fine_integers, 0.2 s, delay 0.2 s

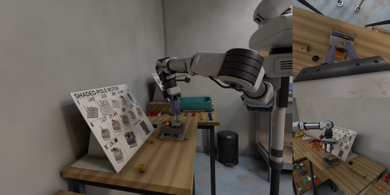R 589 30 124, -17 -10 -98, -47 88 0, 37. Base. Camera 470 806 304, 32 -94 -13, -95 -31 -7
58899,2954,12354,7214,-28592,745,3674,0,0,0

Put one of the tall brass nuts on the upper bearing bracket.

61468,5649,13172,-1744,-29755,-148,4174,-3,2,1
